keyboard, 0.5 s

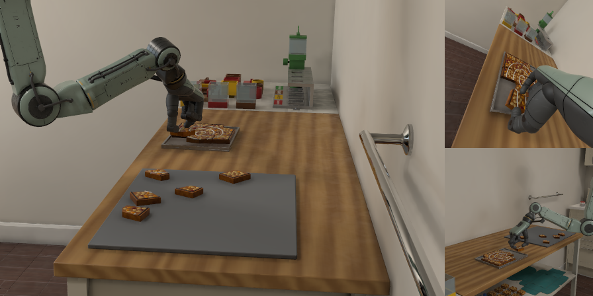R -105 466 1879, 0 100 -1, 47 1 88, 24, tips 22 26 129, 22 86 131, 8 54 76, -13 51 67. Base. Camera 513, 0 26 96, 100 -1 0

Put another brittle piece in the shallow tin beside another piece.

> a14 f11 w53 q14 x15
